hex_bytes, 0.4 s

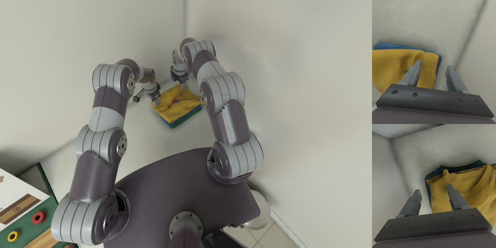R -39 780 623, -6 99 11, 65 13 -75, 66. L -174 772 515, -4 99 14, -63 -14 77, 62. Base. Camera 871, 0 90 43, 100 0 0

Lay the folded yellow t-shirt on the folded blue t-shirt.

80C8226DB80E82C7FD44E83A7C26A27CF7D87FD426800800800
